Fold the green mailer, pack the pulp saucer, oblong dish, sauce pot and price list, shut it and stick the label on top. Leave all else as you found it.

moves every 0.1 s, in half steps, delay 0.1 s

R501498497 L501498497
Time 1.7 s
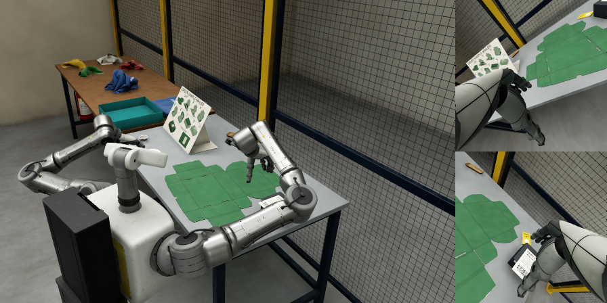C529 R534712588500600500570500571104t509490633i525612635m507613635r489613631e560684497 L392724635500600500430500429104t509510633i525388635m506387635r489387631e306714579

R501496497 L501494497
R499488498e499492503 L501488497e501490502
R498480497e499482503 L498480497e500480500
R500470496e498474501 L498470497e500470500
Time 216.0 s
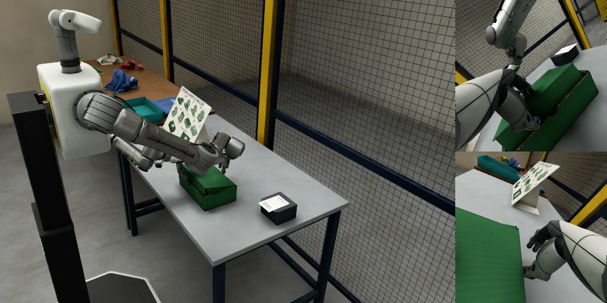C529 R497750660482598507493492599043t514521634i525580636m506580635r488581632e477675555 L463742631534594507408535482054t513481633i525411635m507411635r489416632e353701676

L498508497496500525500t499502500i500502500m500503500r500502500
L498510497496500525500r500503500
L499514498495500528500t499504501
L501516497493500529500
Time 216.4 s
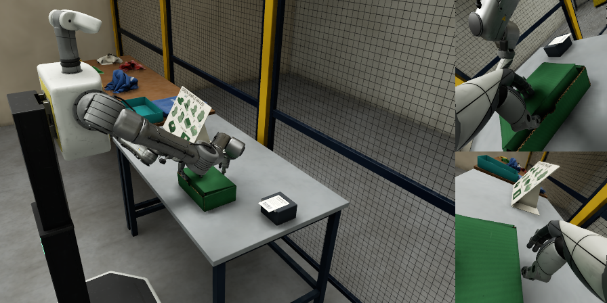C529 R497750660482598507493492599043t514521634i525580636m506580635r488581632e477675555 L463743631517599503403517481050t514478633i525413635m507413635r489418632e360697679

L499512498496500521500
L499506498t498508501i500499500m500498501r500492500
hold
hold
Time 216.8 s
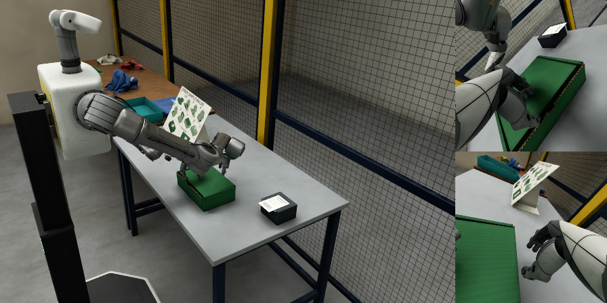C529 R497750660482598507493492599043t514521634i525580636m506580635r488581632e477675555 L462745631505600501402505481048t514478634i525414635m507415635r489414632e364696679

R507458492 L489464513t499502500i500503500m500503500r500504500e496484523
R515424482500502500500t500498500i500502500m500502500r500502500 L479430532501498497500t500498500i500506500m500504500e489470543
R516424459499512498500m500503500r500503500 L468426559502494492500t500490499i500508500m500506500e463466553
R507446434495522496500i500502500 L457446579501490490500t500490499i500507500m500504500e438468553
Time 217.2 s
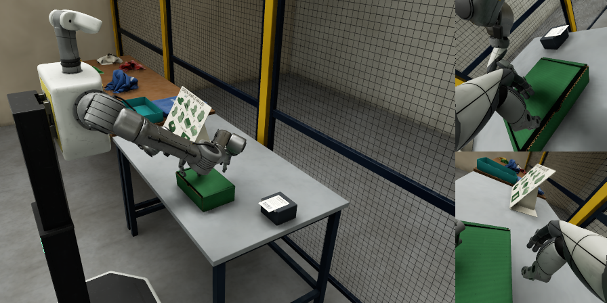C529 R500741658483598507495492600045t514520634i525581636m506581635r488582632e483671547 L460736635506600501402506480045t514478634i525417635m507417635r489416632e360692686

R498462414494528494500t500499500 L449458590503490489500t499505500i500499500m500499500e422464553
R495470404494532494500 L448462593503490489500i500496500
R495478400495534496500e487530393 L450464596503490489500
R497478399494534494500 L454468590504490491500
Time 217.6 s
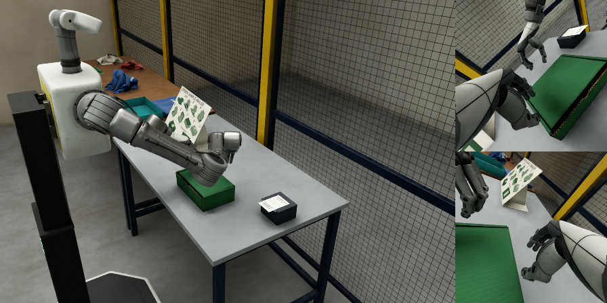C529 R500733640489599507516495599048t513519634i525583636m506583635r488584632e484675523 L450728655513599503405514473046t514480634i525418635m507418635r489416632e342684697

R497480399493534495500 L469480556
R498478401493534495500 L487492518501496497500
R499480400492534493500 L500498500
R499478400492532493500
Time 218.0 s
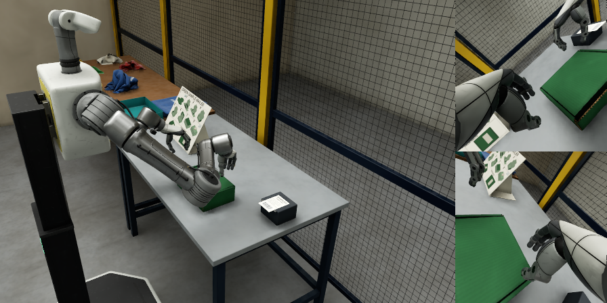C529 R500728619495600505540498592048t513519634i525583636m506583635r488584632e478679504 L445724665517598505406517470048t513481634i525417635m507417635r489416632e336680699

R498478398492532493500
R498480405494532494500
R498486442495520496500
R497494479
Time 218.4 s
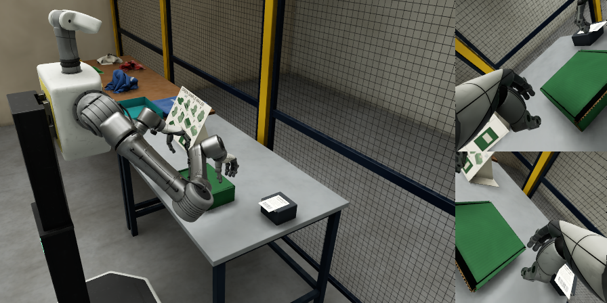C529 R499724599500600501559499581048t513519634i525583636m506583635r488584632e473680490 L445724664517598505406517469048t513481634i525417635m507417635r489416632e336681699

R501500497497502499500
hold
hold
hold
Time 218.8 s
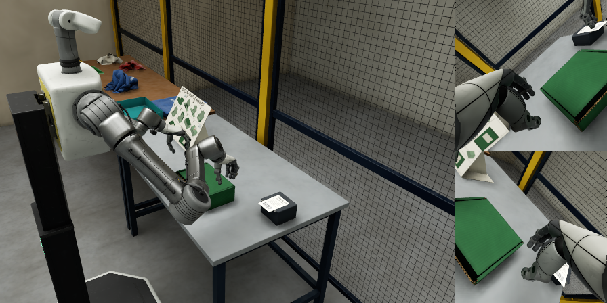C529 R500724599500600500561500580048t513519634i525583636m506583635r488584632e473680490 L445724665517598505406517469048t513481634i525417635m507417635r489416632e336681699

R504498495499502498500
R517502490502510495500e503494498
R537506484503520489500e506488494
R557510475505530484500e507486492
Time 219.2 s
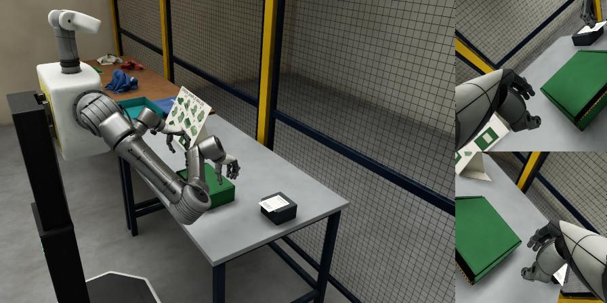C529 R503725597503600501564498576048t513519634i525583636m506583635r488584632e473678489 L445724664517598505406517469048t513481634i525417635m507417635r489416632e336681699

R571510467508536477500e505486488
R578506459512540468500e507482484
R580500455516538464500e508478482
R580494454521534459500e507476480
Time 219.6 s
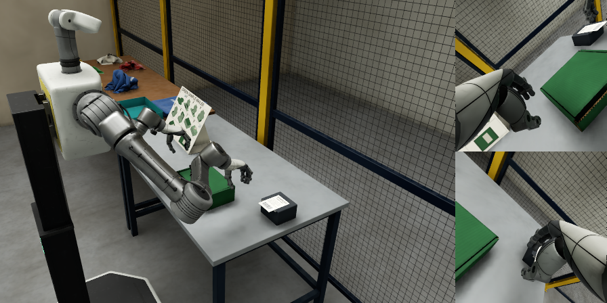C529 R519726590522598504580480556048t513519634i525583636m506583635r488584632e475674485 L445724664517598505406517469048t513481634i525417635m507417635r489416632e336681699

R569490455526524456500e506476478
R553490459529514457500e505474477
R534494463528504459500e504476479
R518496467526494465500e505474481
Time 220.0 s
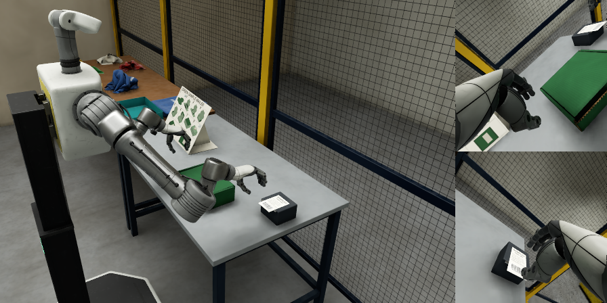C529 R534724582551585516577447537048t513519634i525583636m506583635r488584632e476669480 L445724664517598505406517469048t513481634i525417635m507417635r489416632e336680699

R504502470521486472500e505476481
R495508475517482481500e503480485
R488512479514482488500e502482487 L498498501
R488512482510484492500e502486492
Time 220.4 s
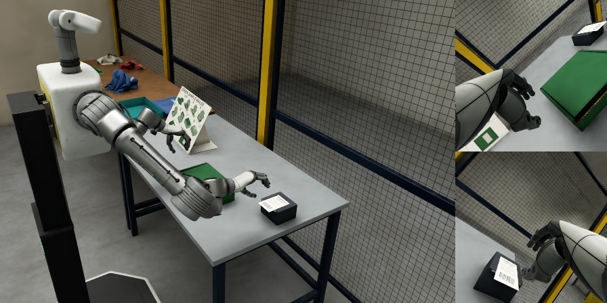C529 R535724577563570532562429534048t513519634i525583636m506583635r488584632e476664476 L445724664517598505406517469048t513481634i525417635m507417635r489416632e336680699

R489510488506488494500e502492495
R492506493e502496499
hold
hold
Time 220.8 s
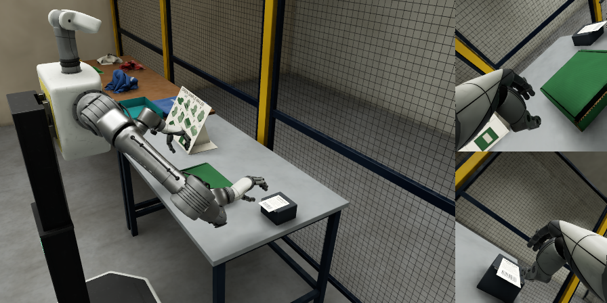C529 R533726575563567540557425535048t513519634i525583636m506583635r488584632e476663475 L445724664517598505406517469048t513481634i525417635m507417635r489416632e336680699

hold
hold
hold
R498498501
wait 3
R496542497508500486500t500503500i500496500m500497500r500497500
R495586498516500475500t501505500i500494500m500495500r500495500
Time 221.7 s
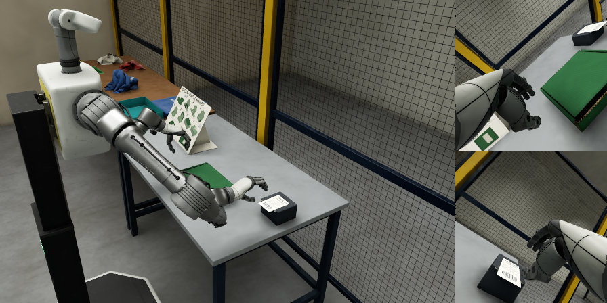C529 R534727575564566540556425535048t513519634i525583636m506583635r488584632e475666477 L445724664517598505406517469048t513481634i525417635m507417635r489416632e336680699

R499606503516500475500r500495500e474594574
R509594509511500483500t501504500i500496500m500495500r500495500
R509558509506500490500t500503500m500496500r500496500
R502520503i500498500m500499500
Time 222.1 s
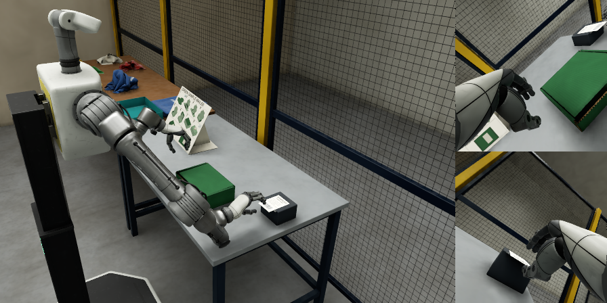C529 R535747576573550546543414527036t514524634i525576636m506577635r488577632e471682491 L445724664516598505406517469048t513481634i525417635m507417635r489416632e336680699

Rt500509499i499493499m500498500
Rt500501500i500499500m500499500
R500498500t500503500i500498500m500498500
R515498510t499497500i500503500m500501500
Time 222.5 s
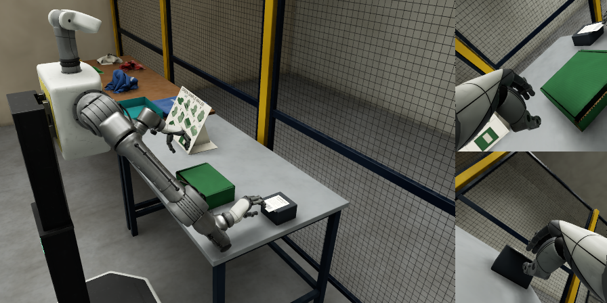C529 R535748576573550546542413526028t515529634i525572635m506575635r488575632e471682491 L445724664517598505406517469048t513481634i525417635m507417635r489416632e336680699

R529498520t500500501i500499500m500499500r500498500
R533498523t500503500i500497500m500495500r500495500
R526496518i500496500m500495500r500495500
R517496511t501505500i500495500m500495500r500494500
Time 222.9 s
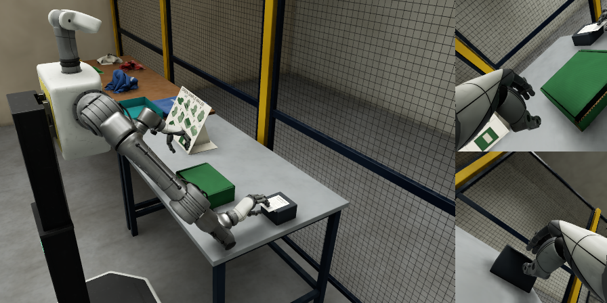C529 R541748580573550546542413526025t515530634i525571635m506572635r488572632e473683496 L445724665517598505406517469048t513481634i525417635m507417635r489416632e336680699

R510496506i500495500m500495500r500494500
R505496504t500503500i500495500m500495500r500494500
Rt501504500i500495500m500495500r500494500
Rt501504500i500495500m500495500r500494500
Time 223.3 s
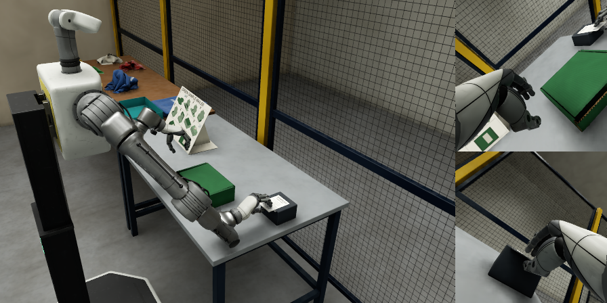C529 R544748582573550546543413526015t516534634i525565635m506565635r488565632e473683498 L445724664517598505406517469048t513481634i525417635m507417635r489416632e336680699

Rt501504500i500495500m500495500r500494500
R499498498t501504500i500495500m500495500r500494500
Rt501504500i500495500m500495500r500495500
Rt501504500i500495500m500495500
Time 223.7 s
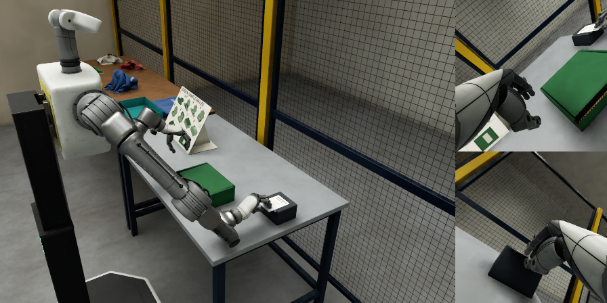C529 R544748582573550546543413526004t517539634i525559636m506559635r488557632e473683498 L445724665517598505406517469048t513481634i525417635m507417635r489416632e336680699

Rt501505500i500499500m500499500
Rt500502500i500498499m500499499r500498499
Rt501507498i499495498m500497498
Rt501512496i498491497m500495498r500497499
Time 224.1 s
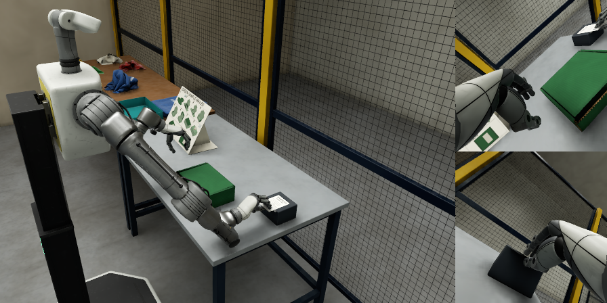C529 R544748581573550546542413526003t517539635i525558636m506558636r488556632e473683498 L445724664517598505406517469048t513481634i525417635m507417635r489416632e336680699

Rt502516494i498489496m500494497
R501498502t501514495
R509494509t501513495r500496498
R519486514t501512496
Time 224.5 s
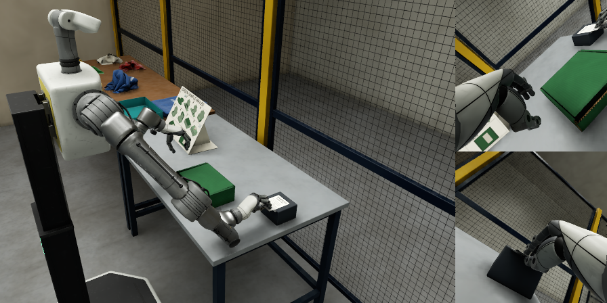C529 R544747582574550546542413526000t517542634i526556636m507557635r488555632e473683498 L445724664517598505406517469048t513481634i525417635m507417635r489416632e336680699

R522478515t501513496i497492497m499496499
R518472513t501513496r501499500
R512464509t501513495
R514452508t501510497i500497499m500500499
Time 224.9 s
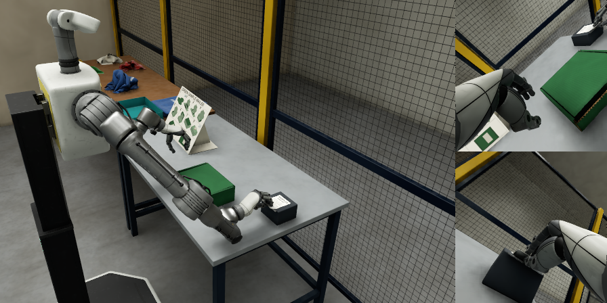C529 R547742584573550546543414526000t517542634i524553635m506555635r489553631e476680497 L445724665517598505406517469048t513481634i525417635m507417635r489416632e336680699

R508446507t501509497i499495498m500498499
R508436507t501510496m500497498r500499500e521466484
R511426508t501512496i499493497m500496498
R506428510t501513496
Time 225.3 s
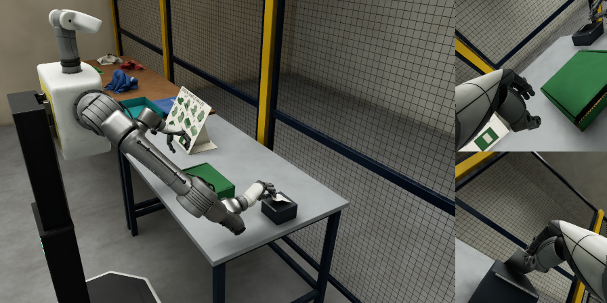C529 R550731585573550546543414526000t517542634i524554635m506555635r489553631e479673492 L445724664517598505406517469048t513481634i525417635m507417635r489416632e336681699

R471450525t501513496i499493497r500499499
R431480540t501513496
R410496548t501512496m500495498e484528513
R408498549t501512496
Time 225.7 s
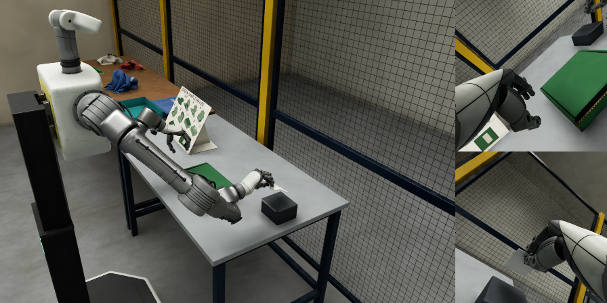C529 R542722592573551546543414526000t517542634i525554635m506556635r489551630e478674491 L445724664516598505406517469048t513481634i525417635m507417635r489416632e336680699

R409498550500498500500t501512496r500501500
R409500550t501512496i498492497
R410500548501498497500t501512496e482536529
R410498548t501512496
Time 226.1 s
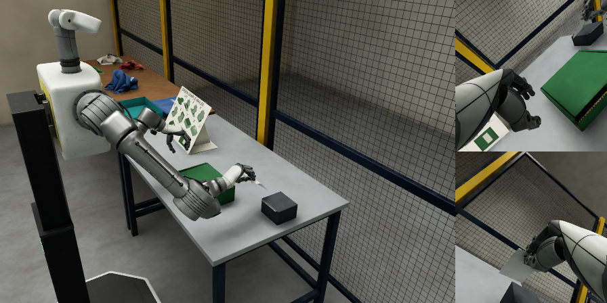C529 R523723602573551546543414527000t517542634i525553635m507555635r489552630e473681495 L445724665517598505406517469048t513481634i525417635m507417635r489416632e336680699

R411496549
R410498548
R410498548500498500500e474538540
R410498548e474536544
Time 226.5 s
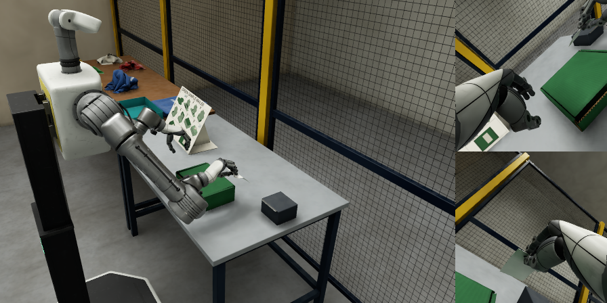C529 R504722613573550546542413527000t517542634i525553635m507555635r489552630e468690503 L445724665517598505406517469048t513481634i525417635m507417635r489416632e336680699

R412498547e471536546
R410498548e465538549
R410498548500498500500
R418498546
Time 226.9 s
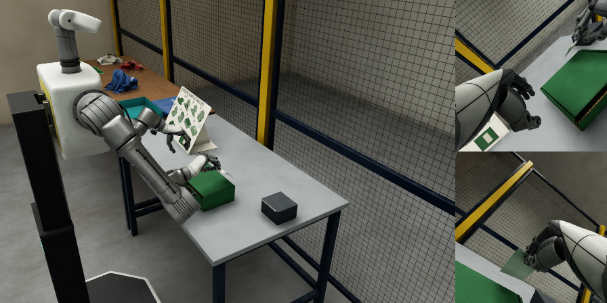C529 R485722623573550547542413527000t517542634i525553635m507555635r489552630e460698513 L445724665517598505406517469048t513481634i525417635m507417635r489416632e336680699

R448498526
R482500508
R499500498
hold
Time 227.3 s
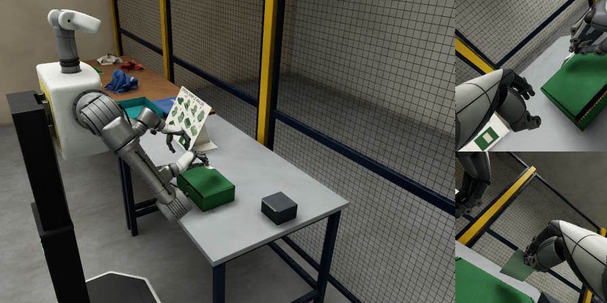C529 R476722629573550547542413528000t517542634i525553635m507555635r489552630e456701517 L445724665517598505406517469048t513481634i525417635m507417635r489416632e336680699

hold
hold
R498498497
R500498496
